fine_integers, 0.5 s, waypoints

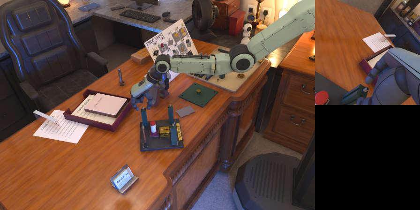R 789 279 143, -2 -1 -100, 91 42 -2, 19, tips 19 29 148, 20 84 150, 8 52 89, -13 49 79. Base. Camera 272 1117 983, 35 -68 -65, -91 -40 -8
78914,27911,14302,-16901,-26324,296,1924,1914,2936,14834,2003,8359,14965,763,5182,8870,-1337,4859,7898,0,0,0

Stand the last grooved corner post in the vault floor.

75997,21863,18807,-17945,-25616,206,1687,2016,3244,14834,2003,8162,14965,748,5210,8921,-1340,4853,7929,-1,1,0
